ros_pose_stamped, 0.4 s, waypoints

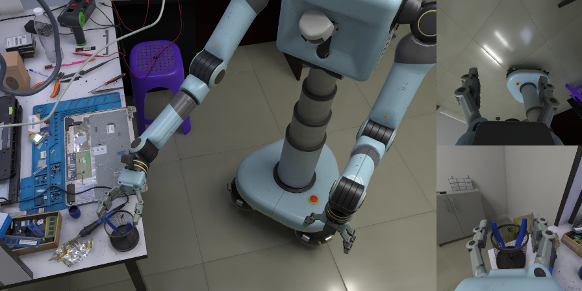R 792 -248 123, 94 35 0, 35 -94 0, 80. L 501 241 41, 0 0 -100, 0 -100 0, 104. Camera 1095 236 1117, -52 -31 -80, -52 85 1
right_pose: {position: {x: 0.7924, y: -0.2478, z: 0.1233}, orientation: {x: -0.695, y: -0.124, z: -0.697, w: 0.126}}
right_gripper: {position: 0.0798}
left_pose: {position: {x: 0.5007, y: 0.2413, z: 0.0413}, orientation: {x: 1.000, y: 0.001, z: 0.000, w: 0.000}}
left_gripper: {position: 0.1040}

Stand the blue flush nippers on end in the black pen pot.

right_pose: {position: {x: 0.7833, y: -0.2513, z: 0.1266}, orientation: {x: -0.694, y: -0.124, z: -0.698, w: 0.126}}
right_gripper: {position: 0.1039}
left_pose: {position: {x: 0.5008, y: 0.2412, z: 0.0413}, orientation: {x: 1.000, y: 0.001, z: 0.000, w: 0.000}}
